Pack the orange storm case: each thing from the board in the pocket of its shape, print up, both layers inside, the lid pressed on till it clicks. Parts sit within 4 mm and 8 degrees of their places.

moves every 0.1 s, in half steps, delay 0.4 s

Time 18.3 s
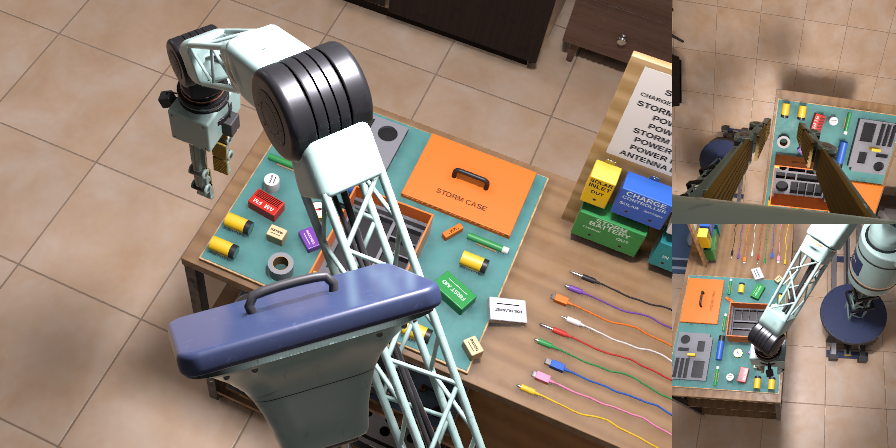C557 R449877521500600500541500591054e497723439

R500540500e500540500
R500540500e500540500
R500540500e500540500
R500540500e500540500
R500540500e500540500
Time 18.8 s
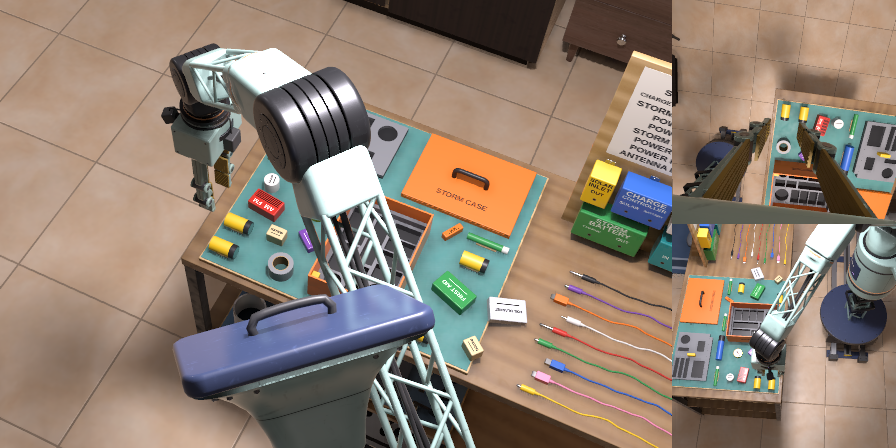C557 R449889521500600500541500591054e497734439

R500540500e500540500
R500540500e500540500
R500540500e500540500
R500538500e501538498
R500538500e500538500
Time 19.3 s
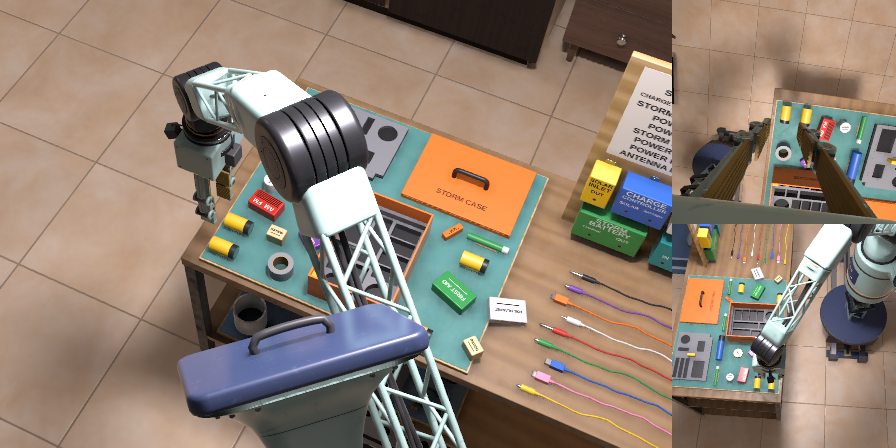C557 R449900521500600500541500591054e497745439

R500536500e501538498
R500540500e500540500
R500540500e500540500
R500540500e500540500
R500540500e500540500
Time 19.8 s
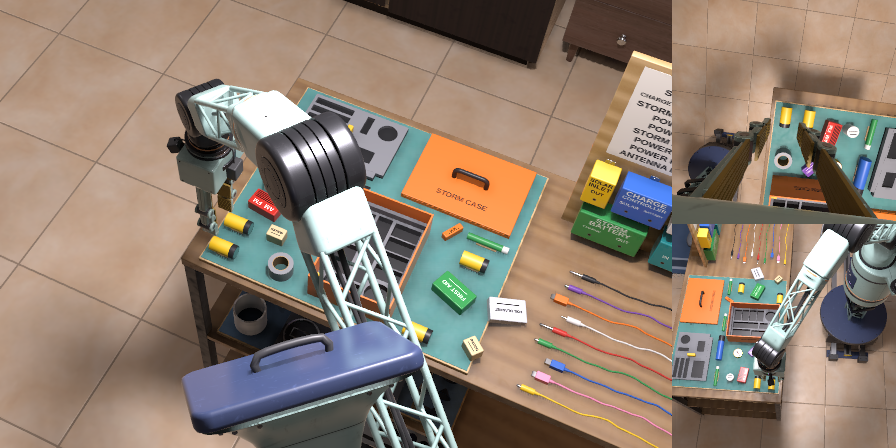C557 R449911521500600500541500591054e497756439

R500540500e500540500
R500540500e500540500
R500538500e501538498
R500534500e503536497
R500526500e504532495
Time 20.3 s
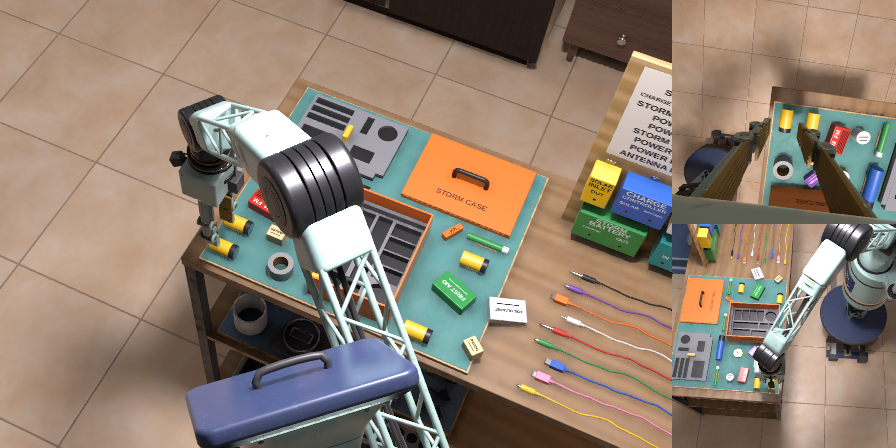C557 R449922521500600500541500591054e497767439

R500518500e503524497
R500510500
hold
hold
hold
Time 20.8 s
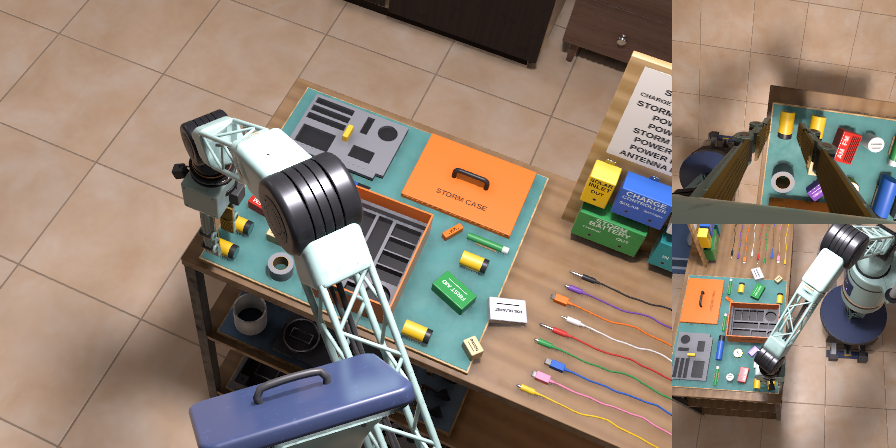C557 R449931521500600500541500591054e497778438

hold
hold
R503512503
R505522504500502500500
R505530504
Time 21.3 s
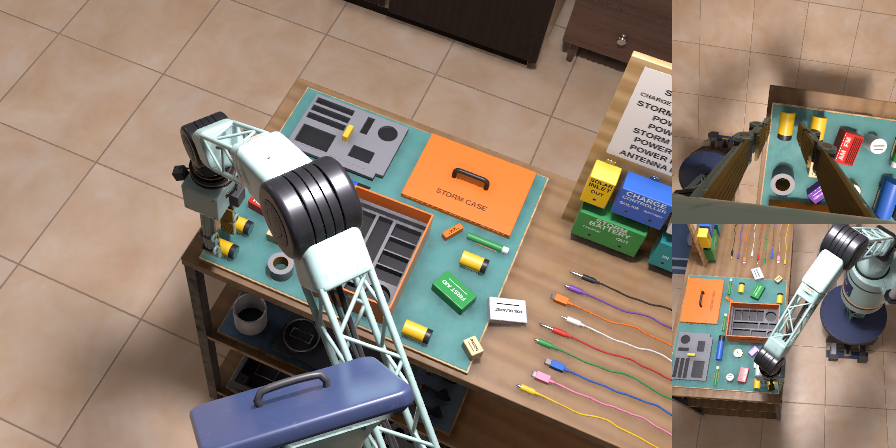C557 R449933521500600500541500591054e497779438

R503528503
R500522503
R499516502
R500508500
hold
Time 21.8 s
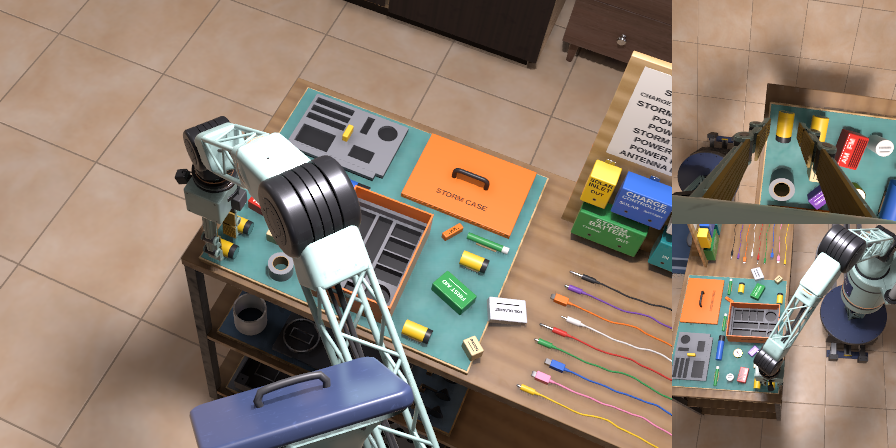C557 R450937522500600499542501591054e497781440

hold
R500500500500502500470
hold
hold
hold
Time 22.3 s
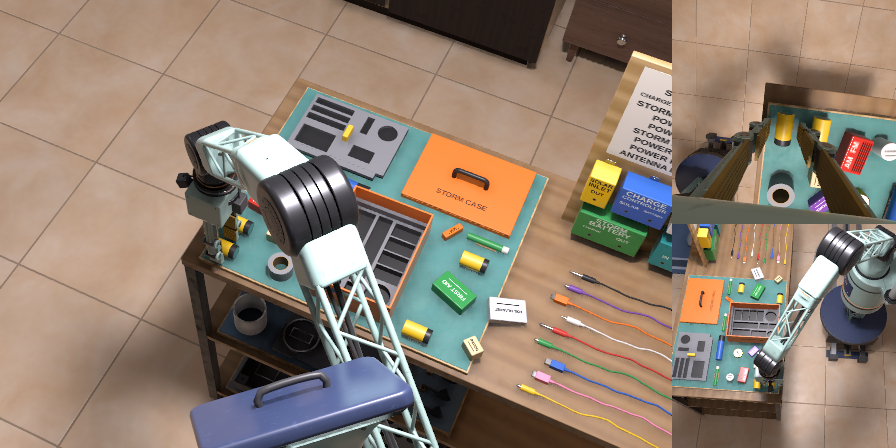C557 R450940522500600500542500591054e496783441

hold
hold
hold
hold
R500488500
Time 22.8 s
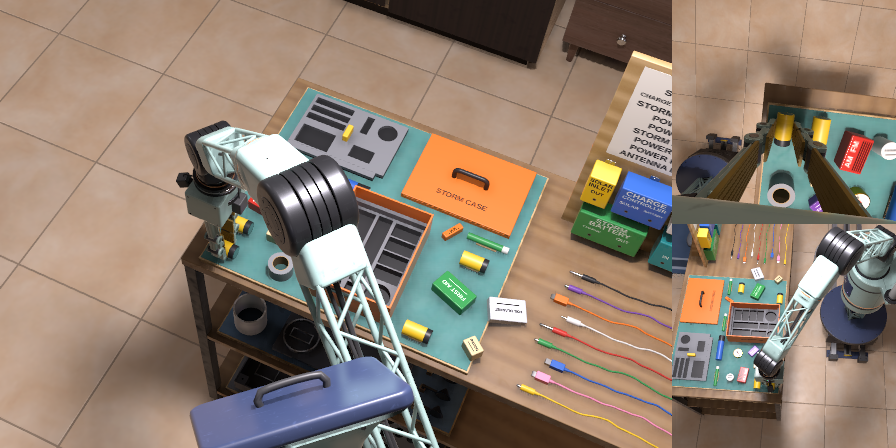C557 R450940522500600500543500590032e496783441

R503474500
R520456501503500500500
R541444503504498498500
R569440505505498497500
R587450508508500494500
R597458508511500493500
R601462506512500492500
R603468508510500491500
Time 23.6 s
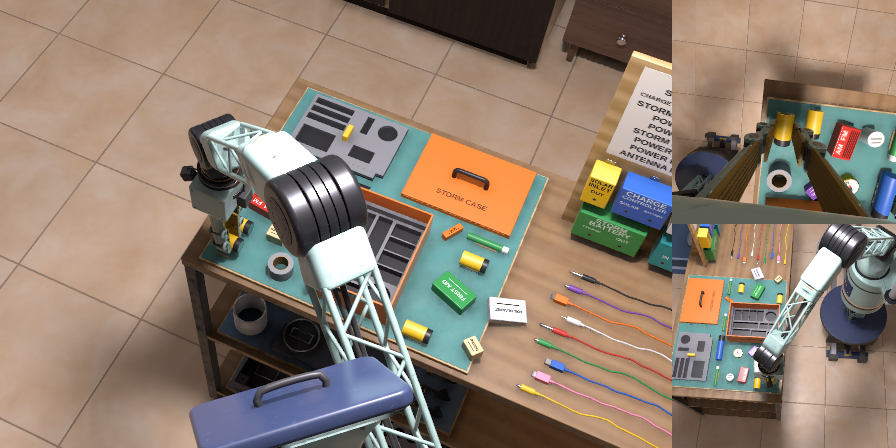C557 R455932522500600502542498591032e500777437

R604472509510500491500
R607476509510500491500
R607478509510500491500
R607482509510500491500
R607484509510500491500
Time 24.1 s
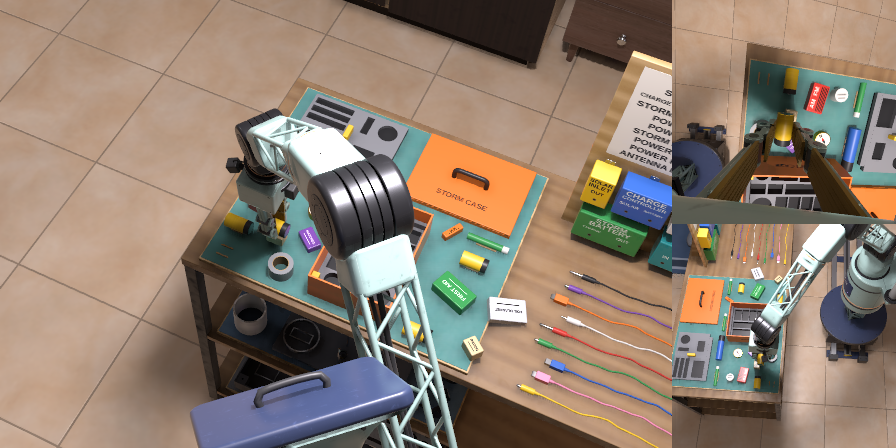C557 R481920524504599512542488590032e515764429

R607486509512500492500
R607490509512502492500
R609494507510502491500
R607496509510500491500
R600502508509500492500
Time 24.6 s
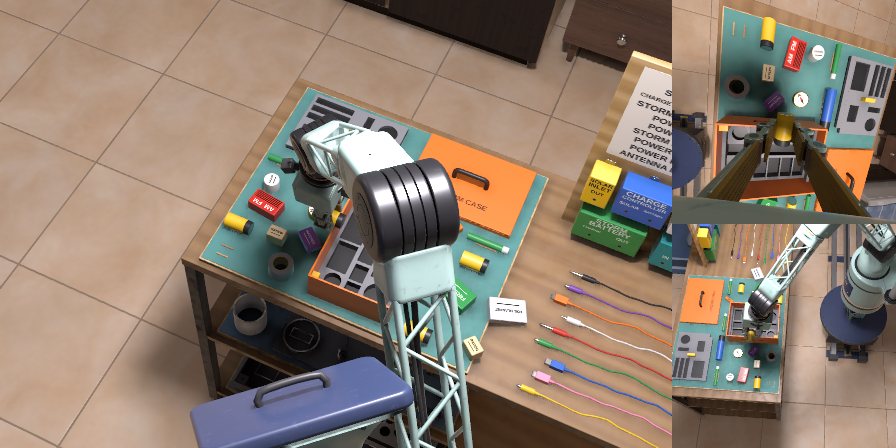C557 R511915527509597522540476589032e530756422

R589506506508502494500
R566512505505502494500
R543514505
R523514504
R512510502
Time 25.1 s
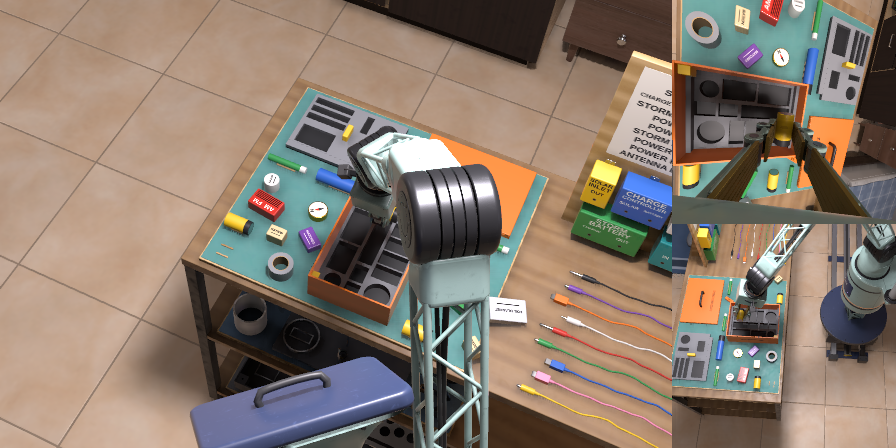C557 R540914529513594532538466586032e542752419

R503508500
R500504500501500498500
R500502500
hold
hold
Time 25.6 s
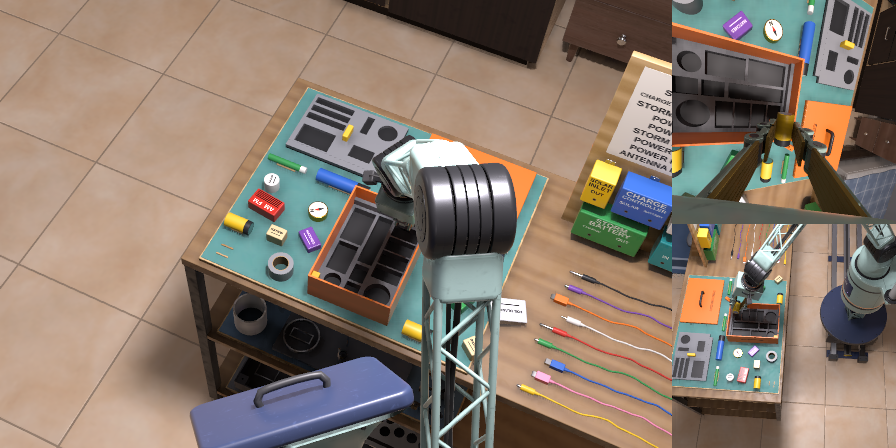C557 R551917530515593534538463585032e547753421

hold
R499510502
R499522502500498500500
R499538504
R497548503
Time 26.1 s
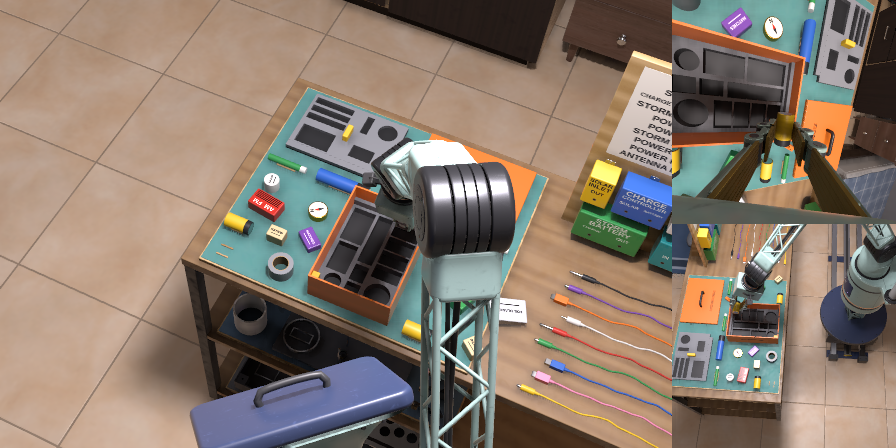C557 R551918530516593534538462585032e547753421

R497552503500498500500
R500548500
R501534498
R498522499
R498512499
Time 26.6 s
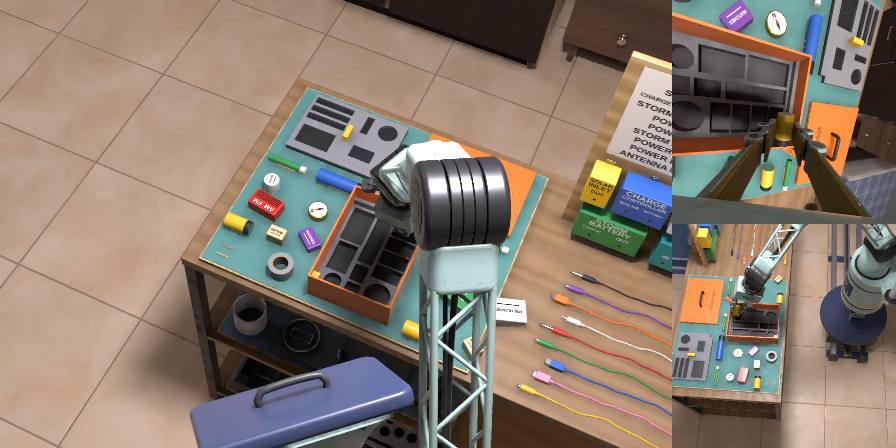C557 R551926530515593534537463585032e546757427

R500510500
hold
hold
hold
R500500500500500500510
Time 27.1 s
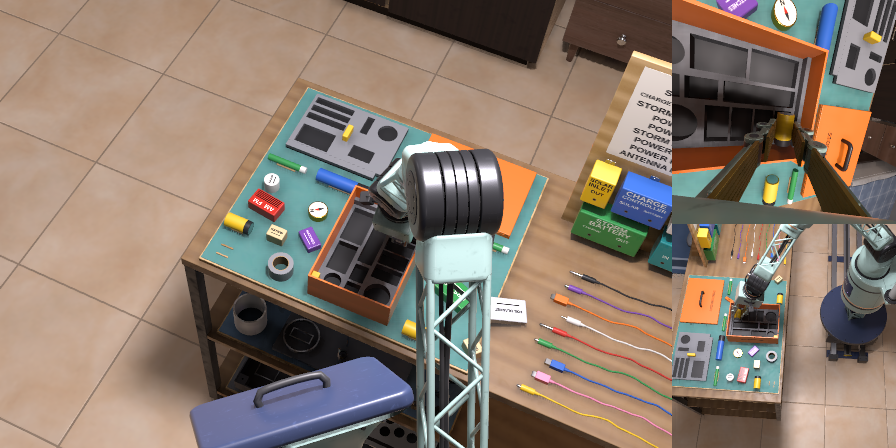C557 R551935530515593534536463585032e545761432

R500500500500500500505
R500500500
hold
R500494500
R500484500
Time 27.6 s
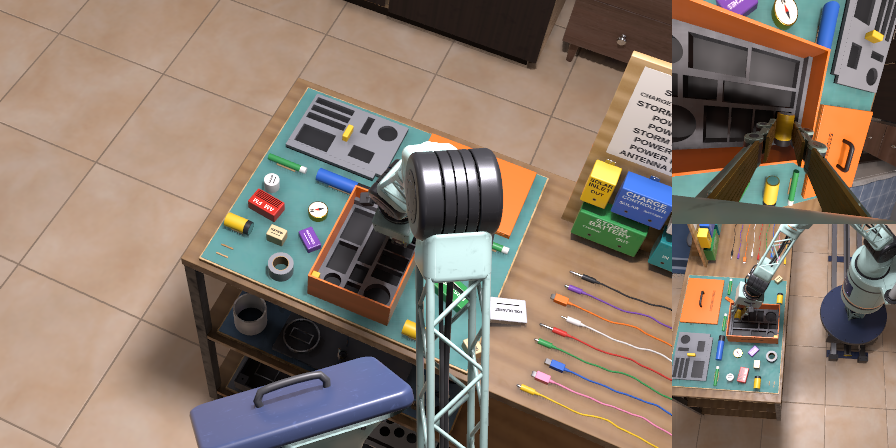C557 R551936530515593534536463585032e545761433

R500466500
R500444500
R499434502
R496438505
R485448518496500502500
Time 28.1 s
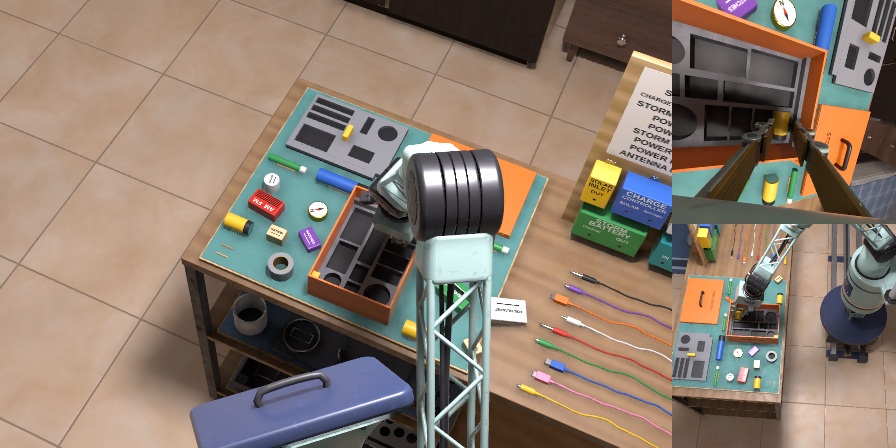C557 R551933530515593534536463585037e545760432

R466458537491502505500
R447470557484502507509
R434482573481502507500
R426496579480502509515
R424508582481500510500
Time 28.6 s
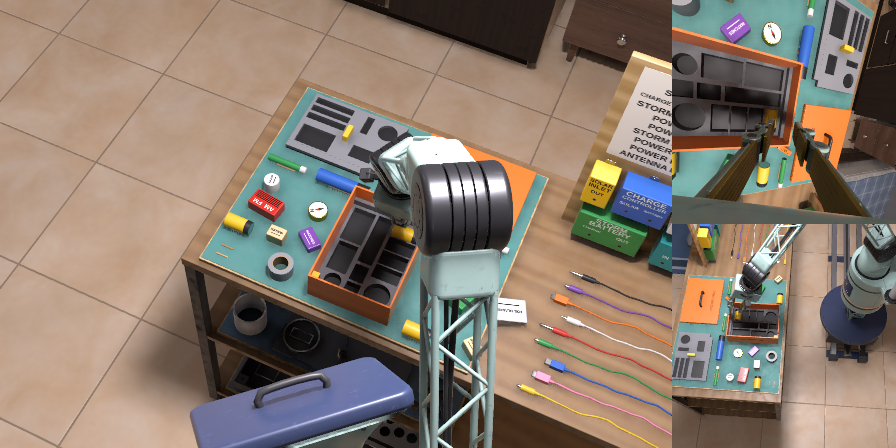C557 R548917533514593533537464586037e546754423

R428524580483500512500
R434538573483502512500
R446552562485502511500
R459560546488500508500
R472560531492500506500
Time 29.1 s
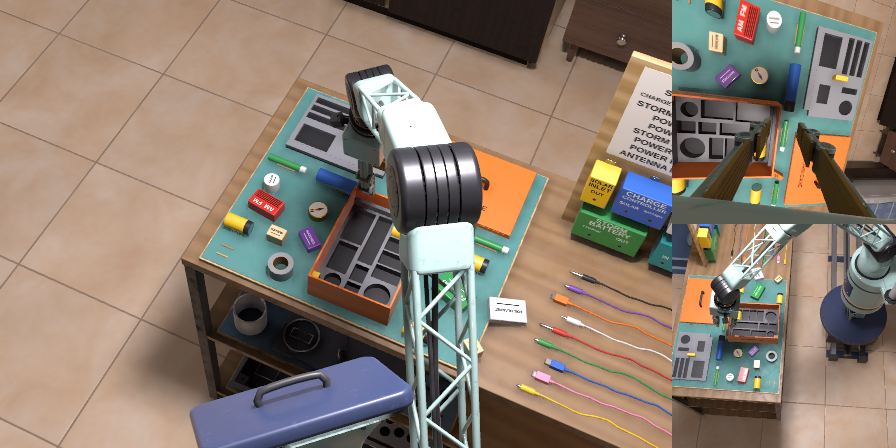C557 R529914553507599514540484590052e540767439

R483554517498500506500
R495538506502500504500
R500526503
R500514503
hold
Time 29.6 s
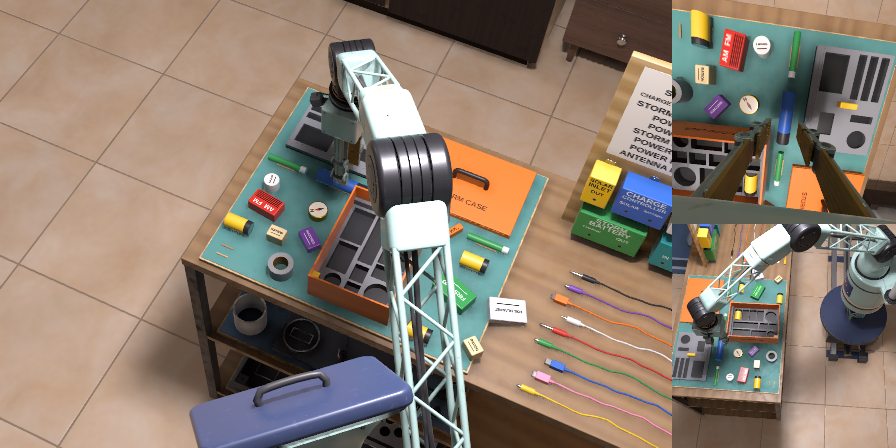C557 R517927566501600499542500591052e534790461

hold
hold
R501512498
R500524500
R500532500
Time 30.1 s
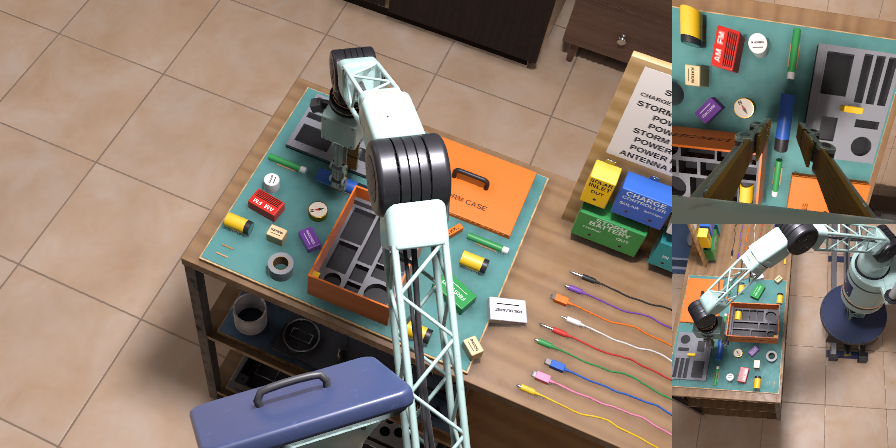C557 R517932567500600500542500591052e534793464

R500532500
R500526500
R500516500
R500504500
hold
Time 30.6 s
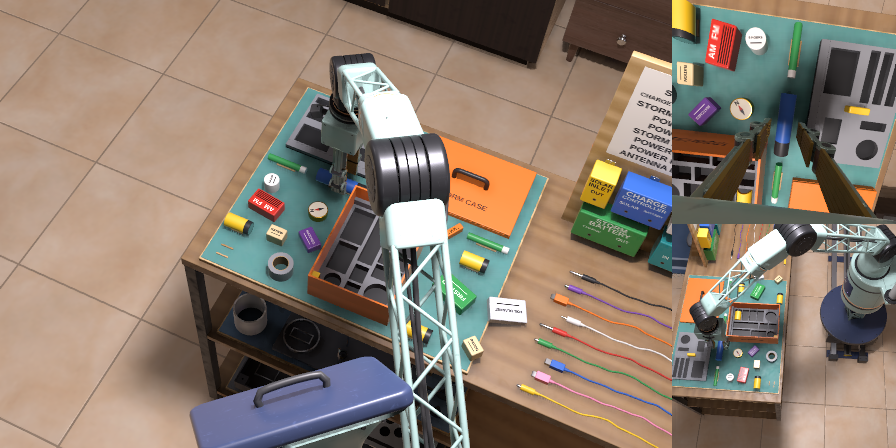C557 R517937567500600500542500591052e534795465

hold
R500500500500500500471
hold
hold
hold
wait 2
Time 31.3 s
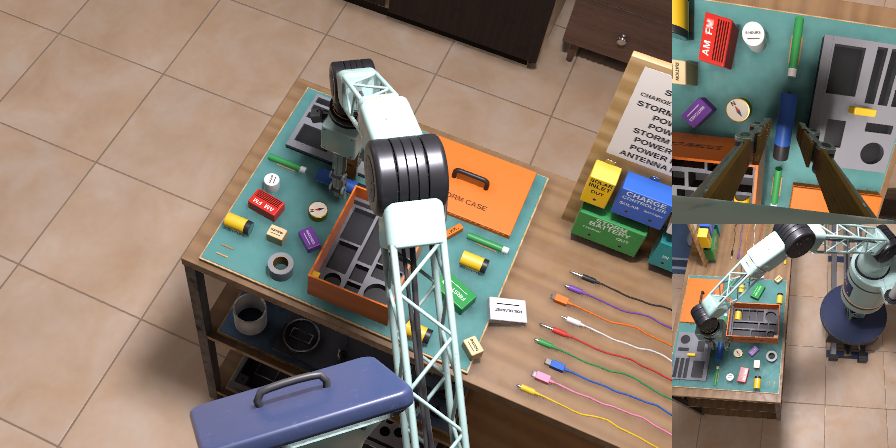C557 R517940567500600500542500591052e534796466

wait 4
R498490499
R498474499
R500446500
R502426501500502500500
R500418500497512500500
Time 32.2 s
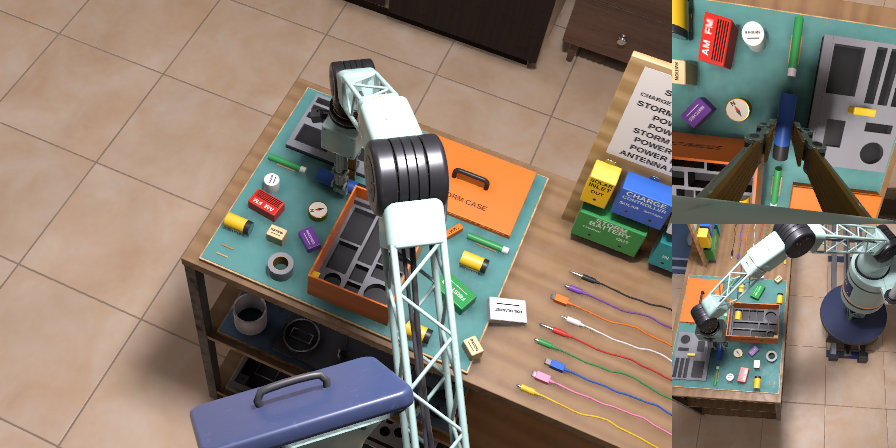C557 R517940567500600500542500591031e534796466

R500418500497522500500
R501432498497530500500
R503440497500534500500
R504448493500536500500
R506448484497538500500
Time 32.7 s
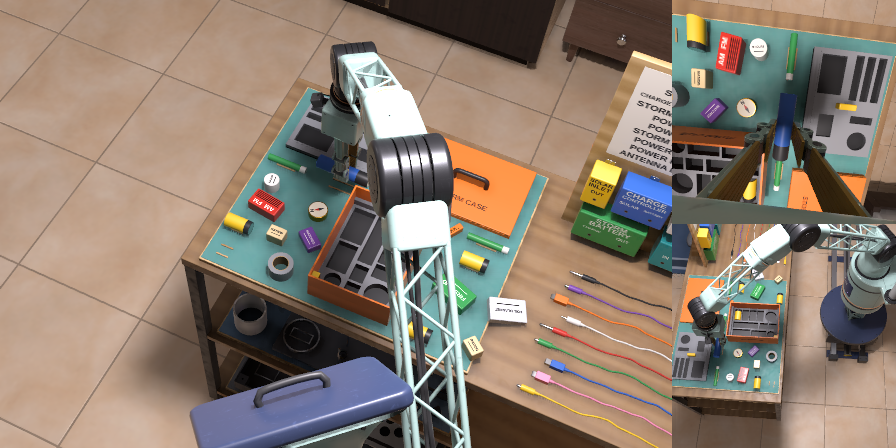C557 R517925567500600501546500589031e535790461

R509450479497538500500
R512454473497536500500
R517464464497536500500
R519470459497536500500
R520478454497536500500
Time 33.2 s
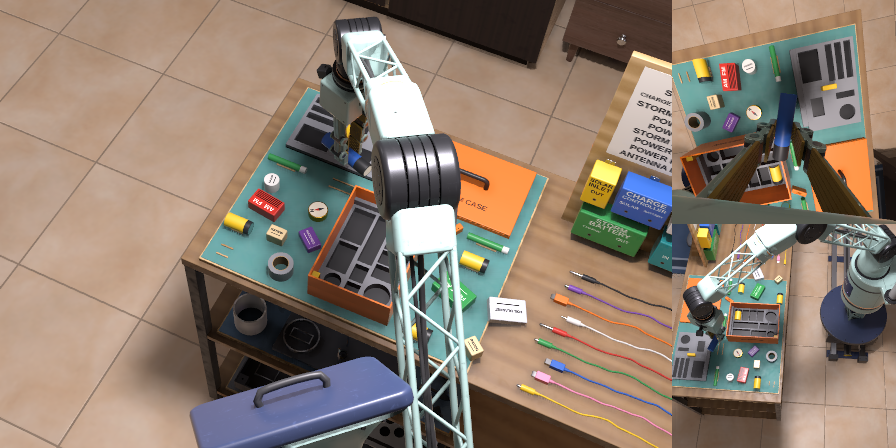C557 R518908565500600500572500569031e536783455

R521486450498538499500
R523496451498538499500
R521502450496536499500
R520508451496536499500
R520512451496536499500
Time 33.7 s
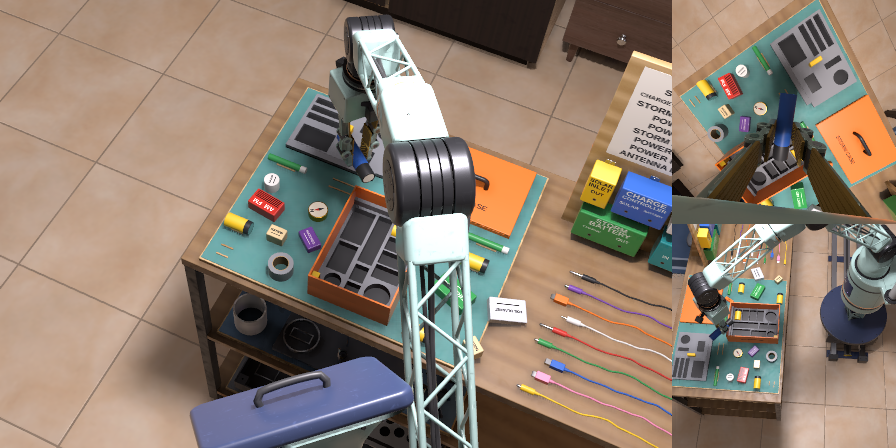C557 R522899554499600500592501539031e539772446

R520514451497536500500
R520520454497536500500
R519522456497538500500
R519530459496538499500
R516536462497534497500
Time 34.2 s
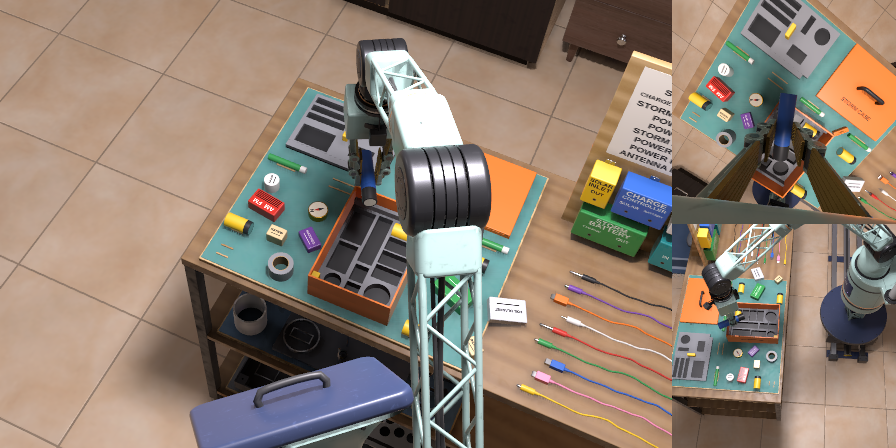C557 R528900541499600500600501503031e543764436

R512540471498528499500
R506540484498518499500
R502538494
R501528498498502499500
R500514500
